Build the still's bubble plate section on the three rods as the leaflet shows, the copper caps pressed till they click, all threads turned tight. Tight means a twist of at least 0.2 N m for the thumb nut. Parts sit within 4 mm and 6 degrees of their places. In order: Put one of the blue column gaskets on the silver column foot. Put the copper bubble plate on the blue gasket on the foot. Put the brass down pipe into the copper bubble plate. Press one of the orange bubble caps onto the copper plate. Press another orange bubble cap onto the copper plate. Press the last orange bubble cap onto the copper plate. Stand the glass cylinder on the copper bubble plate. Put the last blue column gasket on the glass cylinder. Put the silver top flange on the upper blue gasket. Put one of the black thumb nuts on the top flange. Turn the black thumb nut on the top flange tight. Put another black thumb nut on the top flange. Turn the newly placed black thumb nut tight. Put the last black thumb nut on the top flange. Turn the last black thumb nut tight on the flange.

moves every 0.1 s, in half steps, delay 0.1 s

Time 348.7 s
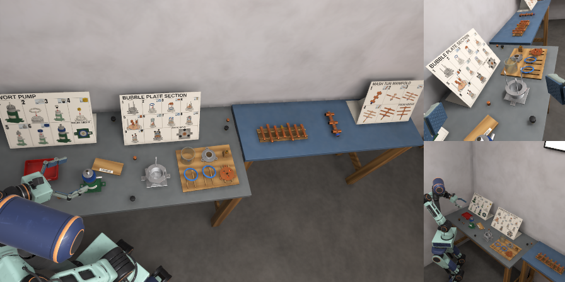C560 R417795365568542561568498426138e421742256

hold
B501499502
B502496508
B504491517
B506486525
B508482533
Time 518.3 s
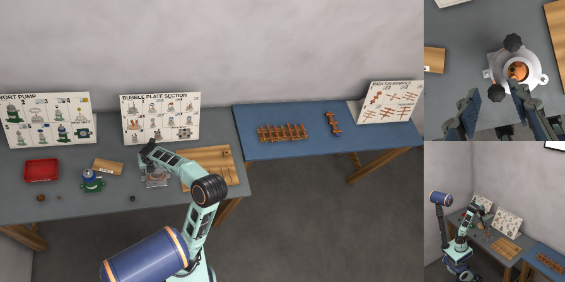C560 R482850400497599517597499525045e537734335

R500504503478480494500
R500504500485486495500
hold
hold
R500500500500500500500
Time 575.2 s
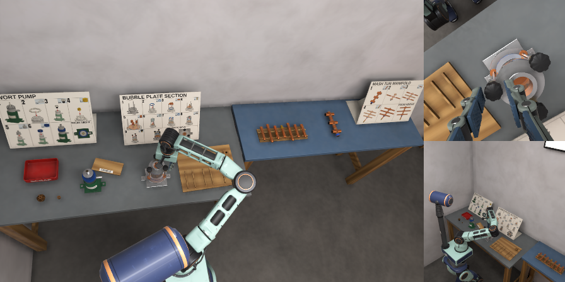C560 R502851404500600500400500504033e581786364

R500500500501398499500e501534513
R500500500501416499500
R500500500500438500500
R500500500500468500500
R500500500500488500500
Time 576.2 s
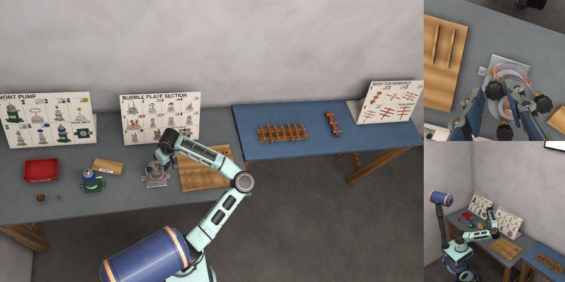C560 R502851404500600500427500432030e581794367

hold
hold
hold
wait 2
R500502500500516500500
R500502500499536499500
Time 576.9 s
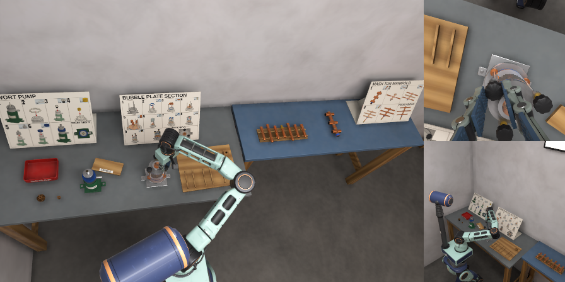C560 R502851404500600500427500432025e581794367

R500504500499566499500e499484496
R500504500500594500500
R500504500500606500500e500472489
R500504500500608500500
R500504500500610500500
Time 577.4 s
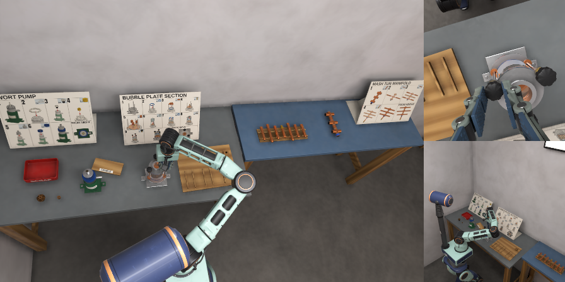C560 R502851404500600500400500493025e581788365

R499504499500610500500e493464487
R499504499500608500500
R497504500500608500500
R497504500499608501500e488462487
R497504500499608501500
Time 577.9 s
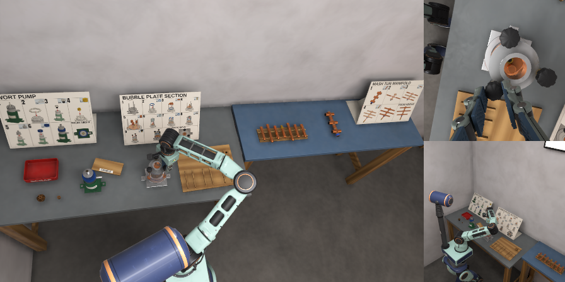C560 R502851404500600501443500582025e579777361

R497504500500610500500e483460485
R497504500499610499500
R497504500499610499500
R499504501500608500500
R497504503500610500500e475460482
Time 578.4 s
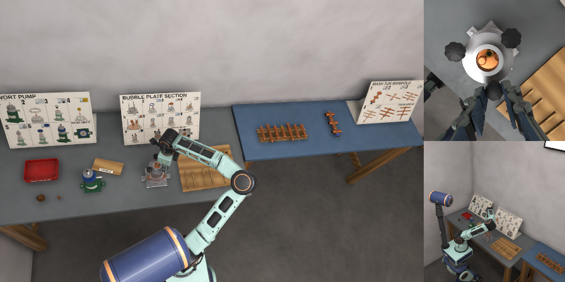C560 R502851404500600500540499592025e574765356

R497504503500610500500
R497504503500610500500
R500504503500608500500
R500504503500608500500
R500504503500608500500e464466482
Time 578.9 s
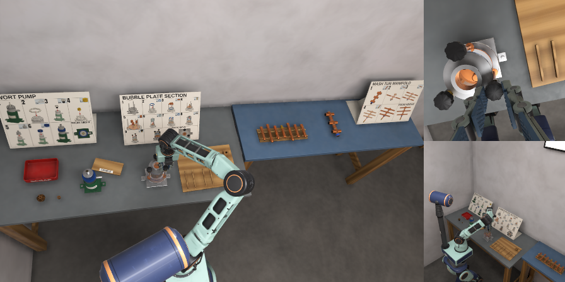C560 R502851404500600500599500513025e566753350

R500504503500610500500
R501504504500610500500
R503504503500610500500
R503504503500608500500
R503504503499610499500e461478485
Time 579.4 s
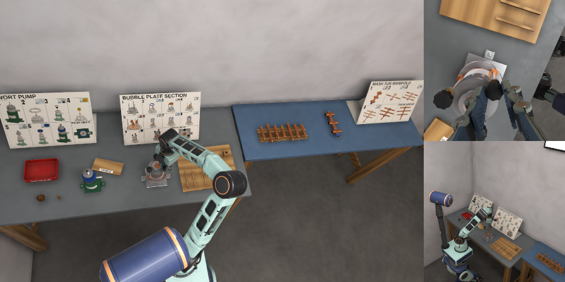C560 R502851404500600500563500422025e555744344

R503504503499610499500
R504504502500610497500
R504504502500600497500
R504504502499564499500
hold
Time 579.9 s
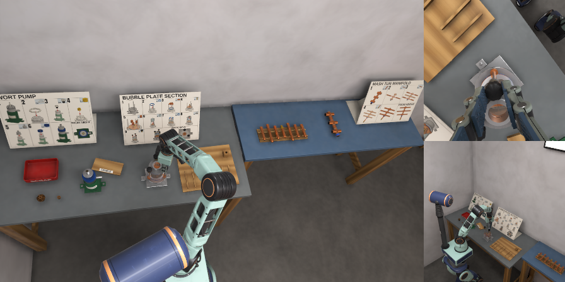C560 R502851404499600501468500405025e544738340

R503504500499504499500
hold
hold
R500500500500500500500
hold
hold
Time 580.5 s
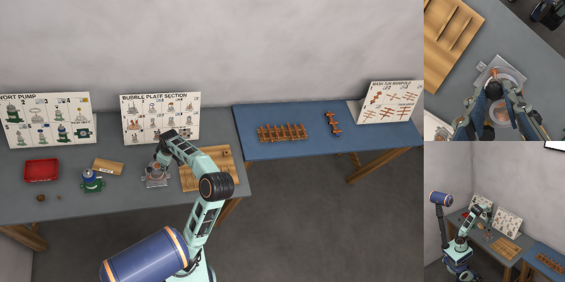C560 R502851404499600501457500409025e543737339

hold
R500500500500500500510
R500500500500500500508
hold
hold
R500500500500498500500
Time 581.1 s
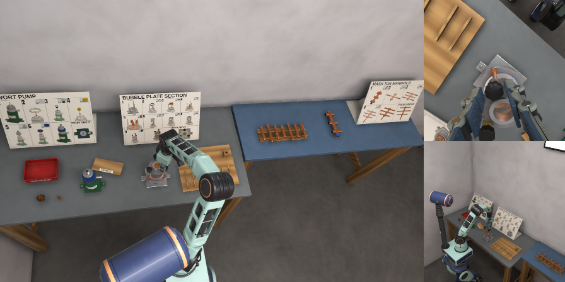C560 R502851404500600501457500410034e543737339

R501502501499486499500
R503502500499472499500
R501502499500444500500
R501502499500414500500
R500500500500398500500
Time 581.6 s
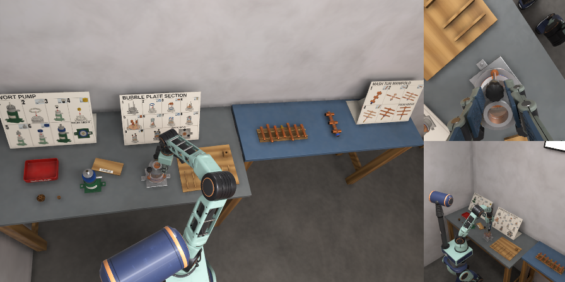C560 R502851404500600500489500401034e545738340

R499500501500394500500e543524517
R500500500500396500500
R500500500499396501500
R500500500499394501500
R500502500500394500500
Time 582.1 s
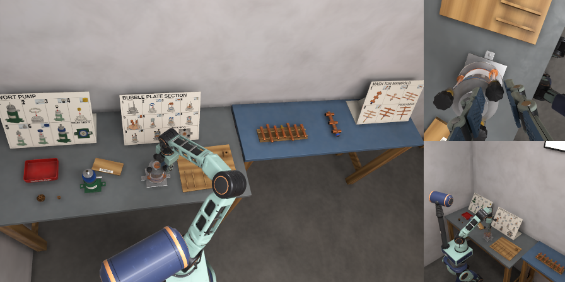C560 R502851404500600500577500436034e555744345

R500500500501394501500
R500500500501394501500e543538523
R500500500500398500500
R500502500500396500500
R500500500500396500500
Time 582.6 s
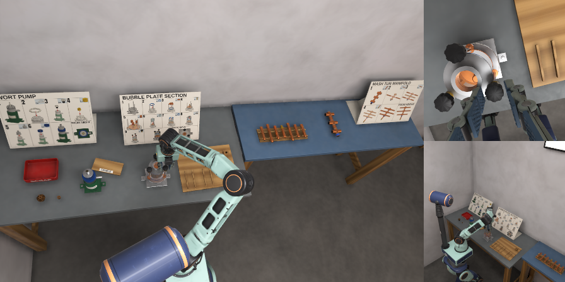C560 R502851404500600500595500531034e566754350

R500500500500396500500e532546522
R500500500500396500500
R500502500500396500500
R499500499500396500500
R499500499500396500500e521548522
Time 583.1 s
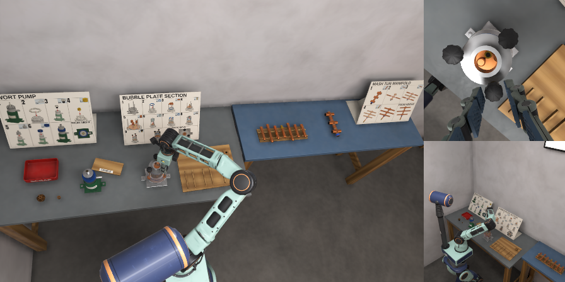C560 R502851404500600500525500597034e574766356

R500500500500396500500
R499502501500396500500
R499500501500396500500
R500500500500396500500
R500500500500396500500e508542517
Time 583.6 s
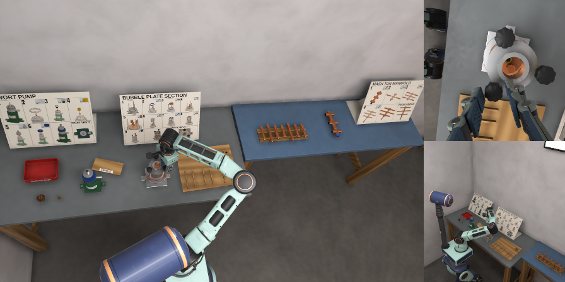C560 R502851404500600500433500574034e579777361

R500502500500396500500
R500502500500394500500
R500500500500396500500e502536514
R499500499500394500500
R499500501501396499500e500534514
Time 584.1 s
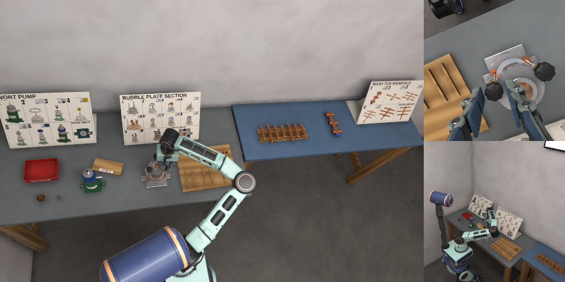C560 R502851404499600500401499484034e581788364

R500500500501416499500
R500500500500440500500
R500500500499468499500
hold
hold
